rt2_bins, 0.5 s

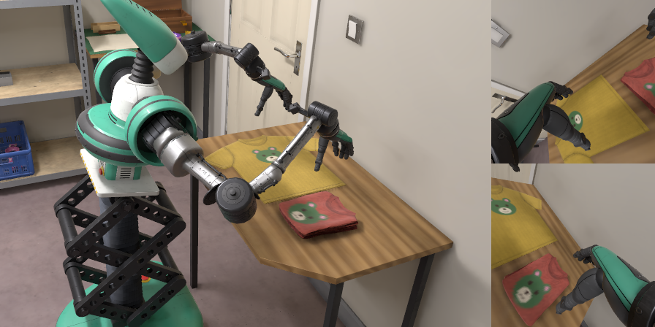R 529 -355 1000, -1 2 -100, 91 42 0, 96, tips 15 -12 123, 21 106 124, 4 106 125, -13 107 122, -28 104 102. L 492 -69 1042, 0 0 -100, -100 0 0, 96, tips 15 12 123, 21 -106 124, 4 -106 125, -13 -107 122, -28 -104 102. Base. Camera -326 -1484 1799, 39 77 -51, 90 -43 5

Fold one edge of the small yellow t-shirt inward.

0 132 131 127 125 127 130 0 128 128 128 128 128 128 128 128 128 128 128 128 128 128 128 128 128 128 128 128 128 0 128 128 128 128 128 128 128 128 128 128 128 128 128 128 128 128 128 128
